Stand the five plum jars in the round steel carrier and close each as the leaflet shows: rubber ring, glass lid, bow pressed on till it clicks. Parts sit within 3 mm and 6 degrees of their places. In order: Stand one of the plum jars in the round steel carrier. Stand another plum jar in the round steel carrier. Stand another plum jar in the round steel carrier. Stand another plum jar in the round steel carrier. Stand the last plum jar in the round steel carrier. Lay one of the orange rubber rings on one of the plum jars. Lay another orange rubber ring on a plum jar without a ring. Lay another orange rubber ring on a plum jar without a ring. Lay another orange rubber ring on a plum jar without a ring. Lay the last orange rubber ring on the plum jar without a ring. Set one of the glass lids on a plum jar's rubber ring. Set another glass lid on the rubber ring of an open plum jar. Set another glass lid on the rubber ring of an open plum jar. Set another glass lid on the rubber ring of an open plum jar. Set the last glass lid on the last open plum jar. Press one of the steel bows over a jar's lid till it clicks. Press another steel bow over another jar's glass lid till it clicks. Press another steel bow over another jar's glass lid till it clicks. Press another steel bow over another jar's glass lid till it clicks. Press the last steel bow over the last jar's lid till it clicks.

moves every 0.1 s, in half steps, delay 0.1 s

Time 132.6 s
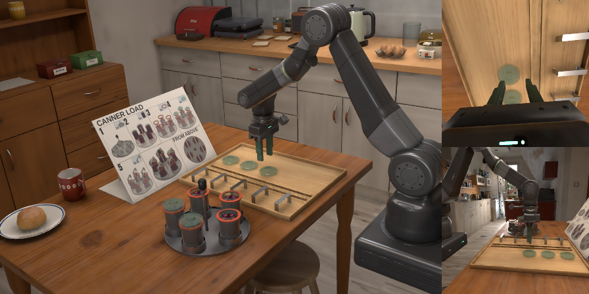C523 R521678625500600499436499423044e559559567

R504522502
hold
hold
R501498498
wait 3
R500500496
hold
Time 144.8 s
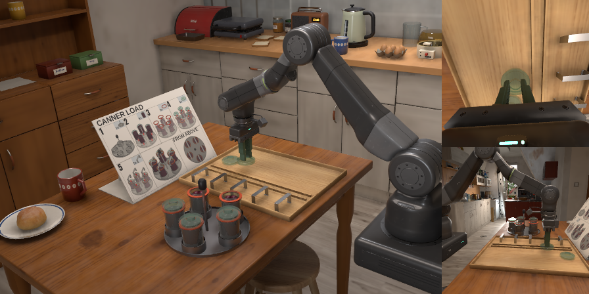C523 R502682634500600500436500423023e548572574

R443462392
R442464389
R442466389
R442464389
R443464390
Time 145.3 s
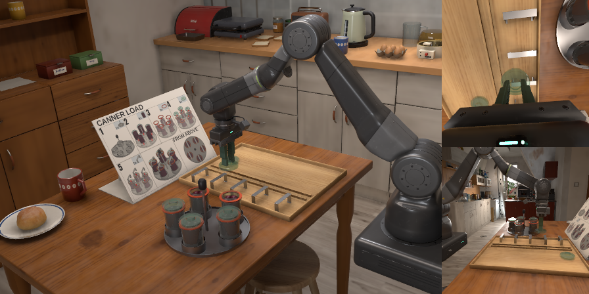C523 R486672605501600500436500424023e545563556

R443464390
R443464390
R443466392
R447470398
R456488415
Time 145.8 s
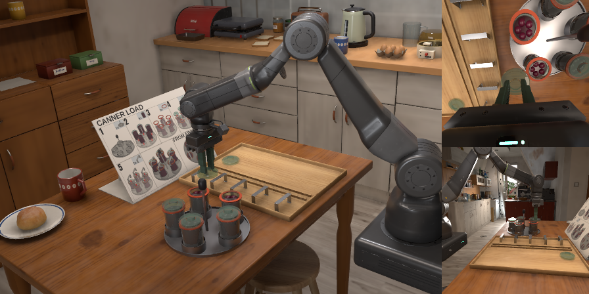C523 R471663576501600500436501424023e543559540

R470508439
R484524467
R495530487
R502520496
hold
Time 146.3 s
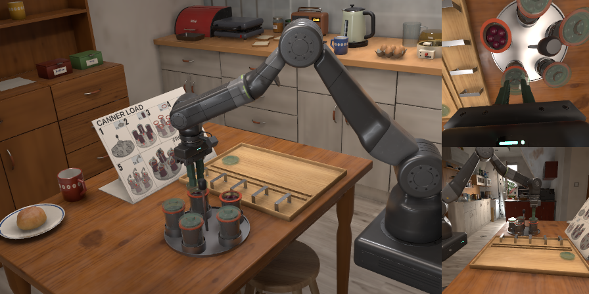C523 R465668564501600500436500424023e538562533

hold
R502498501
hold
hold
R504498502
R505498504
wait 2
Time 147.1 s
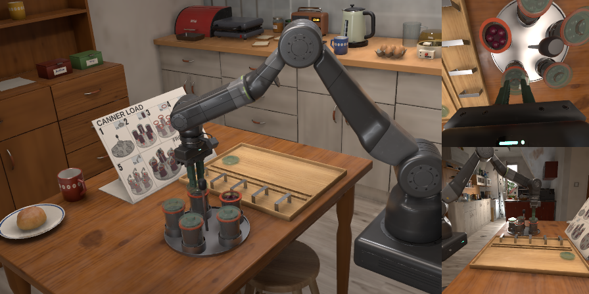C523 R465668564500600500436500423023e538562534

hold
R503504499
R503512499
R503516499
R503514499
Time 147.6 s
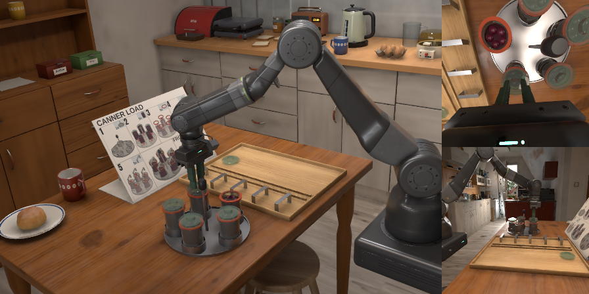C523 R465670565500600500436500423023e538562534

hold
hold
R504500502500500500521
hold
hold
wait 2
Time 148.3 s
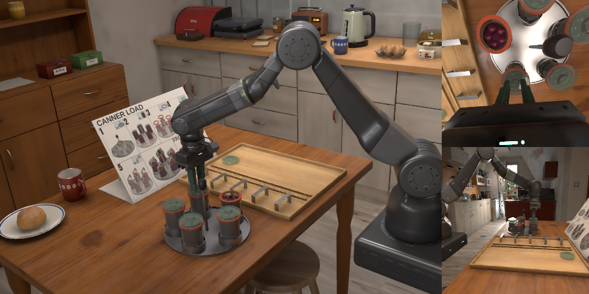C523 R465671565500600500436500423028e537563534

hold
R503498499
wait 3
R504474506
R505452518
R516456548
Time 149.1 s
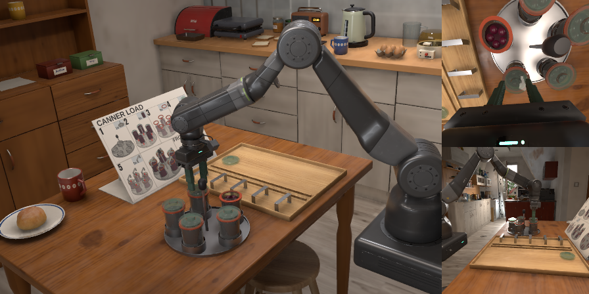C523 R465668565500600500436500423044e537563534

R524480580
R531502608
R536514623
R538518628
R538520628
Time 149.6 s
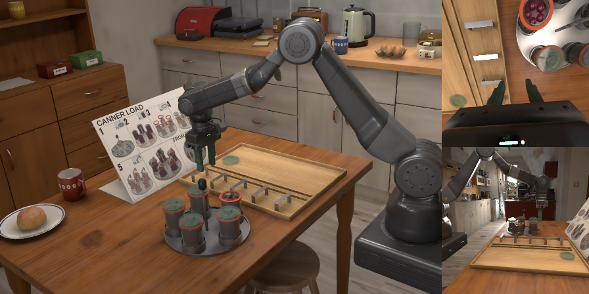C523 R472666591500600499436500423044e540563545

R539520626502500501500
R539520626
R537518625
R536520627
R536520627
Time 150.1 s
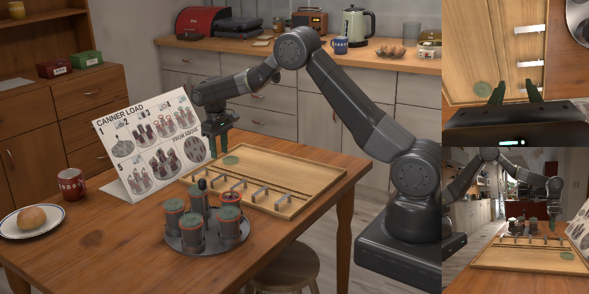C523 R481672625500600500436500423044e540571564

R536522623
R531526608
R526530586
R517534551
R508532521
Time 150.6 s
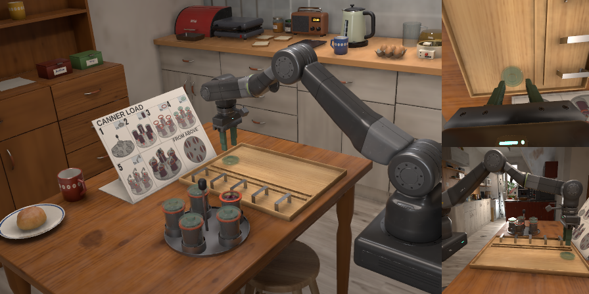C523 R489679653500600500436500423044e541587582

R501520503
hold
R501500498
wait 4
R500498496
hold
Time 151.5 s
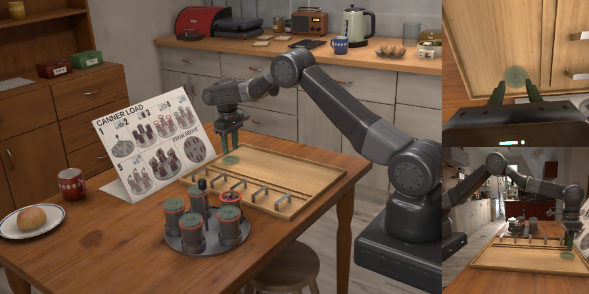C523 R490683655500600500436500423044e540590585

hold
hold
R500516500
R498534499
R499538497
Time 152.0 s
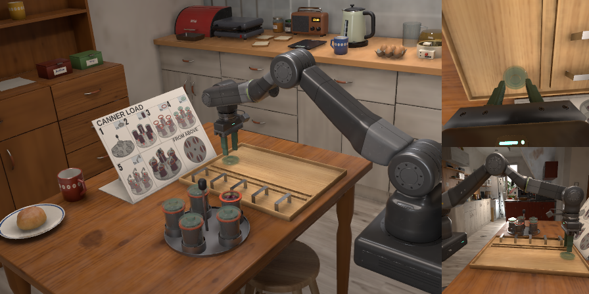C523 R489686654500600500436500423044e540590585

R499524497500500500460
R501512498500500500460
R500504500500500500460
R503500499500500500461
hold
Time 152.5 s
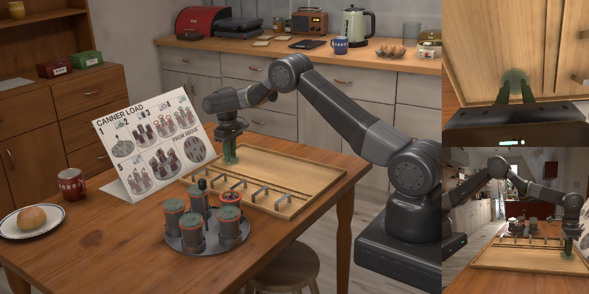C523 R489691654500600500436500423023e538594586

hold
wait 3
R500474496
R500448485
R500434454
R501442422
